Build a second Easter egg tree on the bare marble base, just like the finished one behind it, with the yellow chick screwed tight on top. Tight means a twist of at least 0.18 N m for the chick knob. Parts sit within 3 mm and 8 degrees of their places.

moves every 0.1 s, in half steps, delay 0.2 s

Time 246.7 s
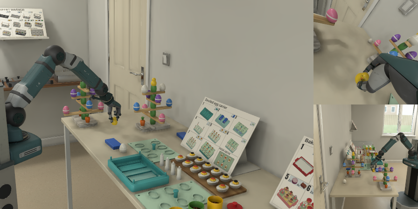C516 R441665745500600500564500577015t515525624i515566625m507544568e379561665

R415428485498488502500
R413428485498488502500m500501498
R411428486498488502500
R411430486500486500500
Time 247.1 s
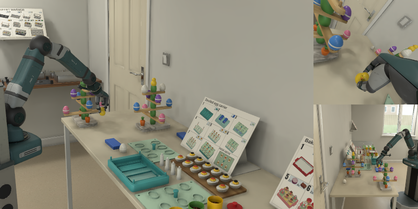C516 R423650742500600500558500582015t515525624i515566625m507544564e366550655

R413430485500486500500
R411430486498486502500
R411428488498484502500
R411428486498484502500
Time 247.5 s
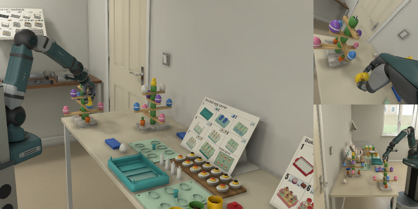C516 R405635738501600501549499587015t515525624i515566625m507545563e355543642

R413430485498484502500
R417434487500484502500
R434448492500488502500
R455464495498492502500
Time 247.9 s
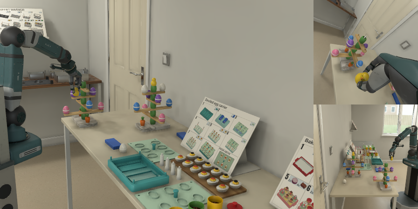C516 R387620734500600500539500592015t515525624i515566625m507545563e346540629

R475482498
R488494502500498500500
hold
R498500500
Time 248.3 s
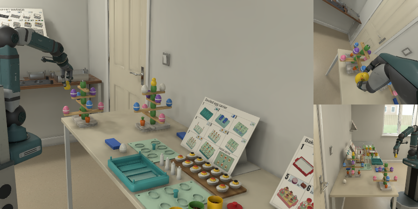C516 R378612733500600500533500594015t515525624i515566625m507545563e343539623

hold
R500500500 B507500500
B519500501
B533500501
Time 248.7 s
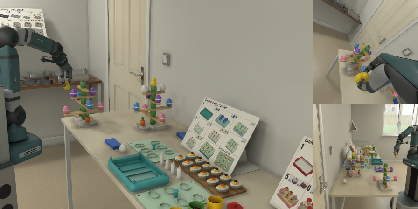C516 R377612733500600500533500595015t515525624i515566625m507545563e343539623

B544500501
B554500502
B560500502
B563500502
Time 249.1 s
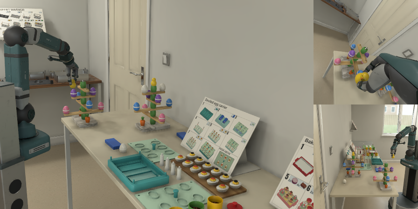C516 R385612746500600500532500595015t515525624i515566625m507545563e350539633

B563500502
B559500502
B553500502
B544500501
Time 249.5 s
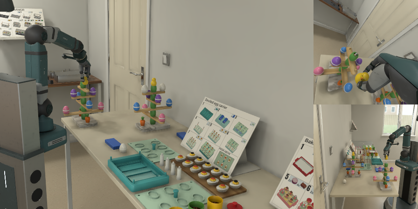C516 R398612769500600500532500595015t515525624i515566625m507545563e363539656

B532500501
B519500500
hold
hold
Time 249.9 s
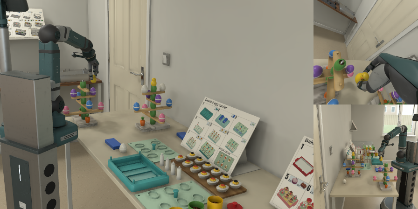C516 R407612784500600500532500595015t515525624i515566625m507545563e373539672

hold
hold
hold
hold
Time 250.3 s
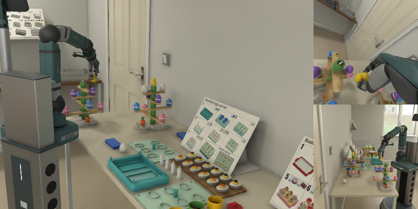C516 R407612784500600500532500595015t515525624i515566625m507545563e374539674

R483496507500496500500
R462492516500490500500
R438486528500484500500
R420484535500480500500
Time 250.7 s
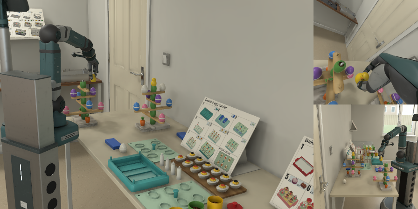C516 R405611785500600500530500596015t515525624i515566625m507545563e374539674

R428490532500482500500
R447498523500486500500
R470500513
hold
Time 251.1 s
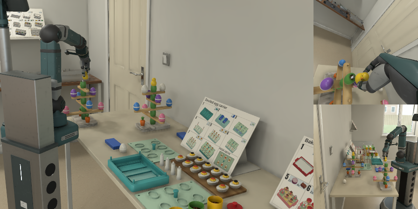C516 R391609791500600500517500599015t515525624i515566625m507545563e375540676

R494500501
hold
hold
hold
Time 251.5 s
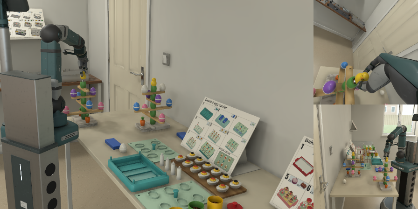C516 R389609792500600500515500599015t515525624i515566625m507545563e375540677

R500502500
R500506500
R500510500
R500512500
R500510500
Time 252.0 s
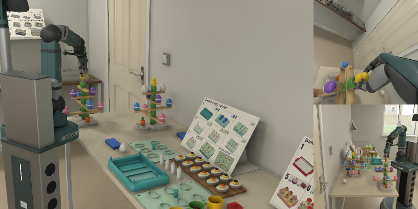C516 R388610792500600500515500599015t515525624i515566625m507545563e375540677

R500510500
R500508498
R500506500
R500500500
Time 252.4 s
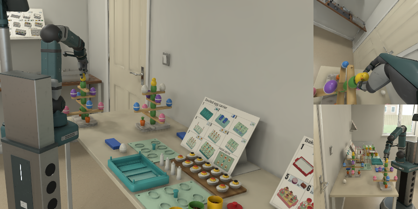C516 R388612792500600500515500599015t515525624i515566625m507545563e375540678

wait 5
R500498500i501493498
Rt500504499i500497499
Rt500499500i500501500
R498498500497496496500t500497500i500503500
R496498503485470484500t500495500i500504500
R493500505473444470500t500489500i500511500m500499504
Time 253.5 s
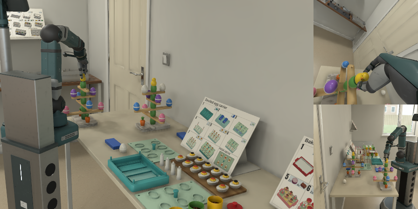C516 R388612792500600500515500599016t515524624i515567625m507545563e375540678

R491500506468430465500t500492500m500500506
R490500504466424467500m499500506
R490500502467422469500m499500506
R490502502469422472500m500499505
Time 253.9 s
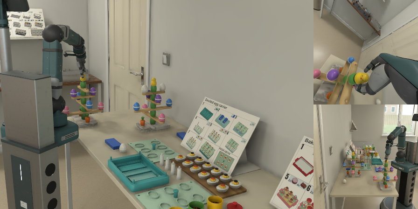C516 R388612793521597488482516597030t515515624i515577625m507544567e375540685

R492502499470420476500
R493502495469420481500t500502500i500499500m500500502
R493502495469420485500t501508499i501493499m499500500
R495502495470418489500t500505500i500495500m500500501
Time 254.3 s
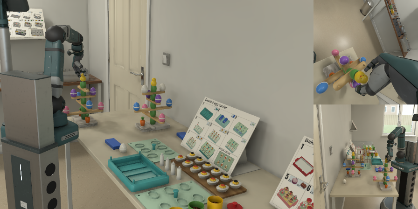C516 R387612793549586487439544566032t515514624i515579625m506544573e376543695

R497502492470418493500t500504500i500496500
R499502492473426496500t500503501i500497501
R501502496482454499500t500498500i500496500
Rt500498500i500496500
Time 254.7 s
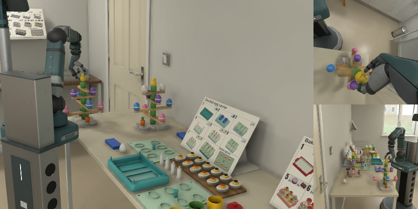C516 R386612792560580503420560510024t515519624i515574625m506544574e375545703

R500500500500498500500i500495500
R500500500t500509499i500494499m500500499
R502500500500500500500m500500497
R502500502500508500500t500509499i500493498
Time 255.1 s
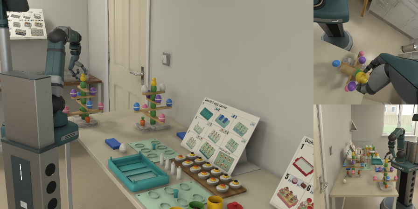C516 R386612792560580509421560488024t515518624i516570626m506544574e375546705

R501500508500548500500t501509499i501492498m500500497
R502500514500592500500t501509499i501491498m500500497
R505502517500614500500t502510498i502490498
R508502515500616500500t501511498i501489498m500500498
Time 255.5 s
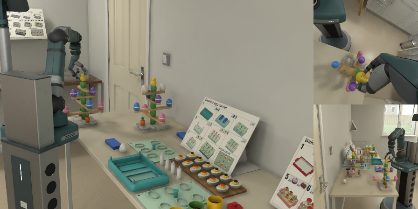C516 R386612792560580500420560500020t514521624i515570625m507544571e375547707

R512502512500616500500t501513497i501488497m500500498
R514502510500618500500
R517502505502618500500t502514497i501486497m500500498
R518500501502616500500t503516497i502485497
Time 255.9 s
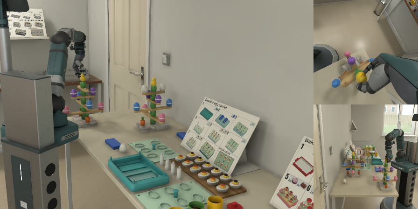C516 R387612793540580455447560559020t514521624i515569625m507544568e377550714

R518500497500616500500
R517502495500618500500t502517496i502483495m500501499
R515502490500618500500t501518496i502482495
R512502486498616500500t502519495i503481494m500500498
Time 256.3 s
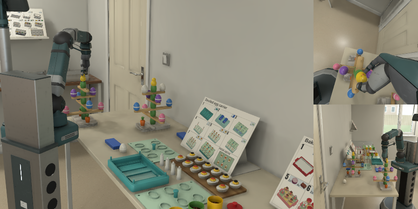C516 R388612794491580441511560579019t515522624i515569625m507544567e380550713

R510502484498616500500t502520495
R507500483500616500500t502521495i502480494
R503500481500616500500t503523494i502479494m500501499
R499502480498618500500
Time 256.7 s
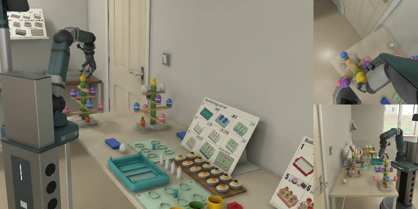C516 R390612793449580468568560543019t515522624i516568625m507544565e381547707

R495502481498618500500
R491502483498616500500
R488502486498616500500
R484500488498616500500
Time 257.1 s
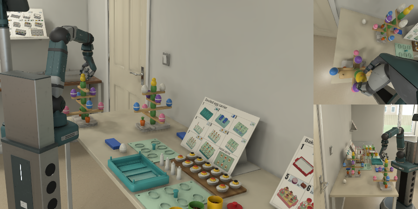C516 R390612791443580519576560476019t516522624i515568625m507545564e379544698

R482500491500616500500
R483502495500608500500
R488502498500570500500i503478493m500500499
R494502501500526500500
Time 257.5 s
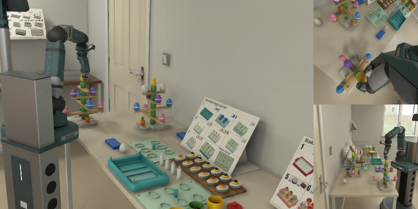C516 R389612790477580555531560426019t516522624i516568625m507545564e377542693

Rt501524493
hold
Rt501518495i502484495
R500500500t500506499i500494499
R500498502502492500500t500499500i500501500
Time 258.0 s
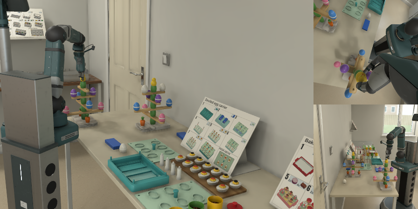C516 R388612790495580559507560420019t516522624i516568625m507545563e376542694

R507498503502452500500t500497500i500503500
R511500504502410500500t500495500i500504500
R513500508500390500500t499494500i500506500m500499505
R514500512500386500500t499497500i500506500m500499506
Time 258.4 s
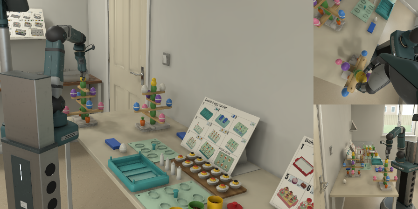C516 R389612790481580557525560424024t516519624i515572625m507545563e376542694

R510500513502386500500t499500500i500503500m500500506
R506500513502386500500m500500506
R504500514500386500500m500499505
R503500516500386500500
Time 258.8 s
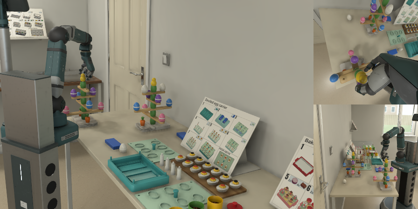C516 R390612791445580524573560468030t515516624i515577625m507544569e379543697

R497500517502386500500
R492500513502386500500m500500501
R490500512500386500500
R490500512500386500500
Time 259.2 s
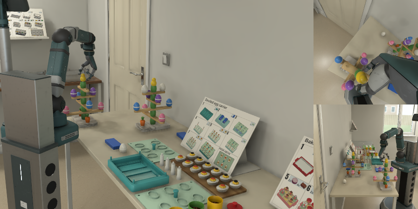C516 R390612793446580475572560534028t515516624i515577625m507543573e381546705

R487500508500386500500
R485500504500386500500
R484500501500386500500
R486500498500386500500
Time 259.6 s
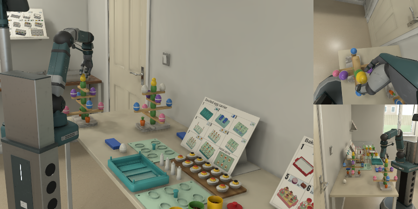C516 R388612794483580442522560577028t515516624i515577625m507543574e381549712

R485500494500386500500
R487500492500386500500
R488500490500386500500
R492500487500386500500
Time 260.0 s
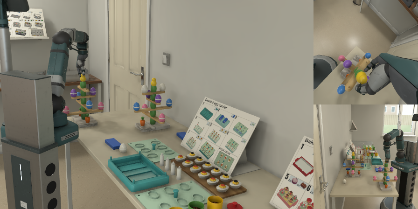C516 R387612793532580449457560568028t515516624i515577625m507543574e378550714

R494498485500386500500
R497498484500386500500
R499500484500386500500
R503500483498386500500
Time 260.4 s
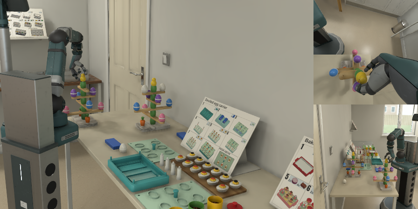C516 R386612792559580491421560513028t515516624i515577625m507543574e375548709

R508500485498386500500
R510500488500386500500t500505500i500495500
R513500490500386500500
R513498492500394500500t500505500i500495500
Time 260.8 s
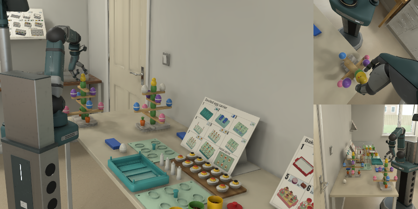C516 R387612791546580539439560449028t515517624i515577625m507543574e375544701

R508500497500434500500t500504500i500495500
R502502500498476500500t500500499i500499500
R500502500t500509498i501492498m500500499
R500500500500500500500t501518496i502484496m500500497
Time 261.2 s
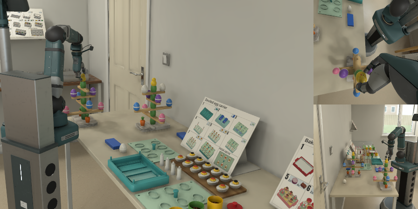C516 R388612790516580558479561423022t516520625i515571626m507543574e376542695

Rt502524494i503479494
R498500500500508500500t501517497i502486497m500500497
R494500503500548500500t500510498i500493498m500500497
R489500506502590500500t500511498i500492498m500500497
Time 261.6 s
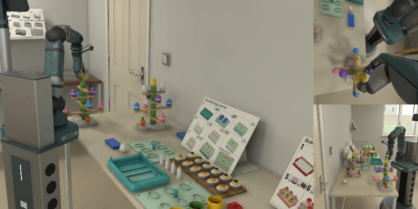C516 R388612790516580558479560423019t516522624i516569625m507543571e376542695

R487502508502610500500t502512498i501490498m500500497
R488500512500612500500m500500497
R492500513500614500500t502514497i501489498m500500497
R496500515502614500500t502517496i501487497m500500497
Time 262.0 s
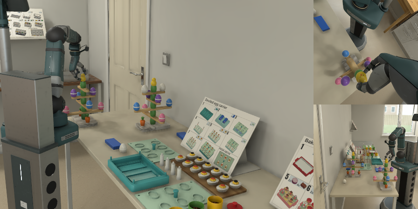C516 R387612791548580536437560451020t515521624i516570625m507543568e375544699

R498500514502614500500t502518496i501485496
R503500516500614500500t503520495i502483495m500501498
R506500515500616500500t503522494i502481494
R508500513502614500500t504523494i503480494m500501499
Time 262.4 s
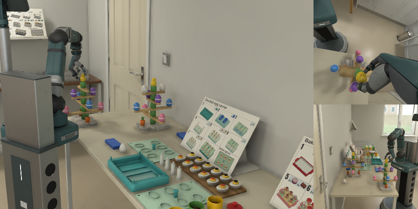C516 R386612792559580488422560515019t514522624i515569625m507543564e375547708

R512500510502614500500
R513500508500614500500
R515502506500614500500
R516500501500614500500
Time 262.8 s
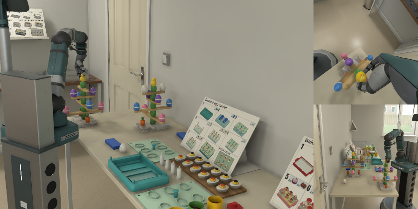C516 R387612794531580448459560569019t515522624i516569625m507545563e377550714

R516500497500614500500
R515502494500614500500
R513502490500616500500
R512500488498614500500
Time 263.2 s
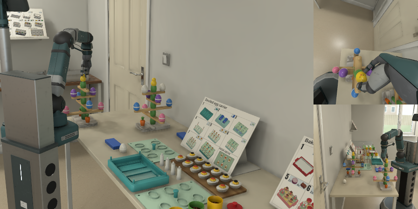C516 R389612794481580443525560576019t515522624i516569625m507545563e380550713

R510500486498614500500
R506502485500614500500
R501500484500614500500
R499500482498614500500
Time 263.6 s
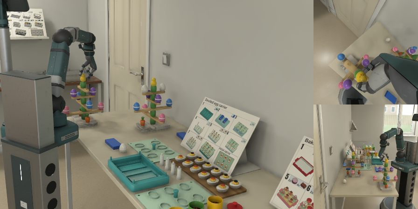C516 R390612793445580477573560532019t515522624i516569625m507545563e381547706

R495500483498614500500
R492500485498614500500
R490502487498614500500
R486502490500614500500
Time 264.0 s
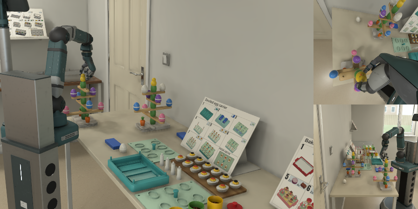C516 R390612791446580526572560466019t516522624i516569625m507545563e379543698

R485500492500614500500
R485500494500606500500
R489500498500566500500
R496500499500526500500
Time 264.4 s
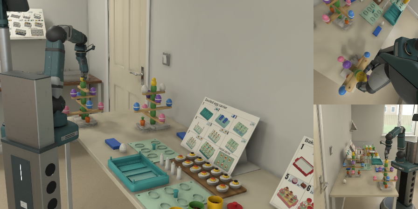C516 R389613790483580558523560424019t516522624i516569625m507545563e377542693

hold
hold
Rt502517495i501486496
R502498500502492500500t501506499i500495499
R506498501502452500500t500499500i500501500
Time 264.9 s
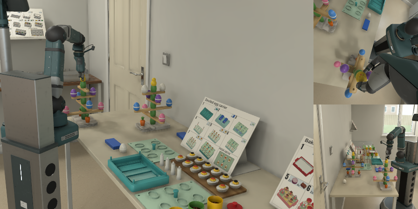C516 R388613790495580560507560420019t516522624i516569625m507545563e376542694

R513498504500410500500t500497500i501503500
R515500508500390500500t499495500i501504500
R514500512502386500500
R510500513502386500500m500500501
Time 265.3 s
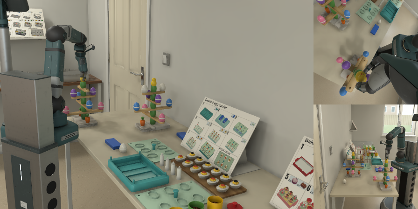C516 R389612790475580555533560427022t517520624i516572625m507545563e377542694

R506500513500386500500i499501500m500499503
R504500515500386500500t499500500i499501500m500499506
R501500516502386500500i499502501m500499507
R496500515502384500500m500500506
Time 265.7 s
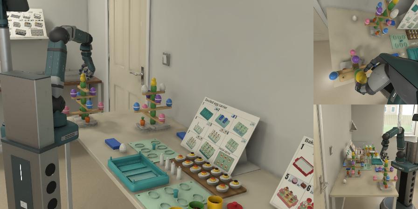C516 R390612791442580518576560476027t516517624i517574625m507544564e379544699

R494500513500386500500m500500505
R490500514500386500500
R488500512500386500500
R487500506500386500500
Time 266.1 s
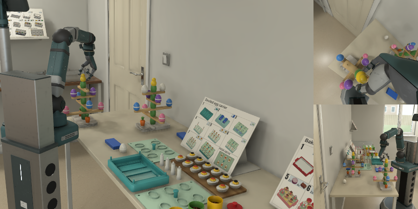C516 R390612793449580469568560541028t515517624i516576626m507543572e381547707

R486500504500386500500
R484500501500386500500
R484500499500386500500
R485500494500386500500
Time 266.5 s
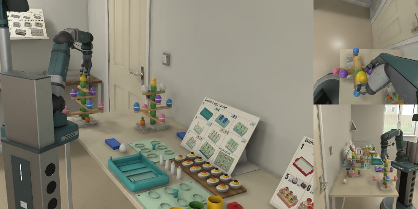C516 R388612794489580441514560579028t515517624i516576626m507543574e380550713

R487498492500386500500
R488498490500386500500
R492500487500386500500
R496500485500386500500
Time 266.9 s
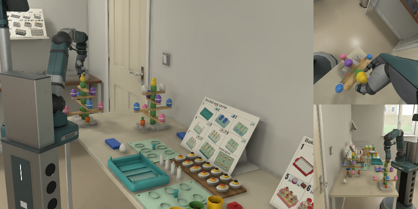C516 R387612793538580453450560562028t515517624i516576626m507543574e377550713

R497500484500386500500
R499500484500388500500
R503500483498386500500
R508498485498386500500
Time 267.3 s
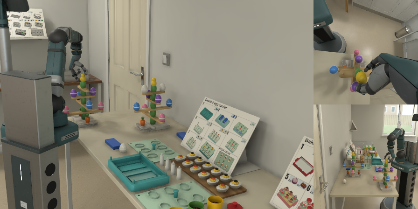C516 R386612792560580498420560504028t515517624i516576626m507543574e375547707

R510498488500386500500t500505500i500494500
R513500490500386500500
R513500492500394500500t500505500i500493500
R508500497500434500500t500505500i500498500
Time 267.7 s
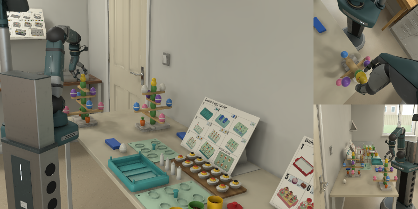C516 R387612791542580543444560443026t515518624i516575626m507543574e375544699

R502502500500474500500t500508499i501491498
Rt500517496i502482495m500500497
Rt500520495i502479494
Rm500500497
